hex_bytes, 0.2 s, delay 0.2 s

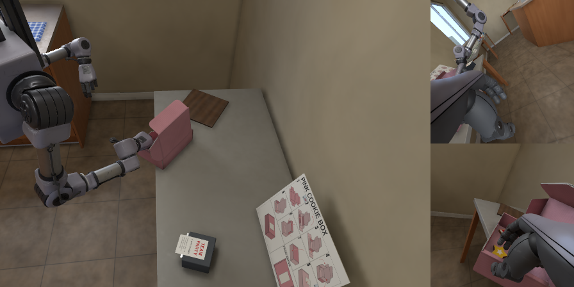R -256 1152 940, -8 95 29, 53 -20 82, 34, tips 15 23 124, 23 71 125, 5 71 125, -11 40 66, -27 38 60. L -559 1081 1217, 2 100 -7, -29 7 95, 47, tips 15 -16 124, 23 -78 125, 5 -78 125, -11 -41 66, -27 -38 59. Base. Camera 1252, 6 76 65, 100 -8 0

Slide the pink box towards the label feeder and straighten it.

7C77EA86A7FE80281CA4D80080080080080080080080080080080080080080080080080080080080080083D800800800800800800800800800800800800800800800800800800
